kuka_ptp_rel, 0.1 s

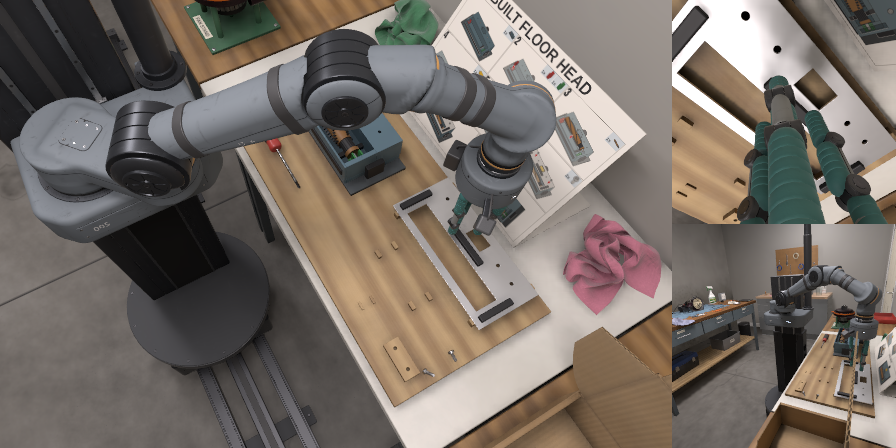R joints -41 -21 57 59 -22 77 -140, 405 527 83, -1 -1 -100, 0 100 -1, 37. Torso joints 791. Base. Camera 652 127 894, -39 22 -89, 49 87 0

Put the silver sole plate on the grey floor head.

PTP_REL {A1 -0.29, A2 1.13, A3 1.37, A4 -2.22, A5 -0.23, A6 0.97, A7 -1.22}
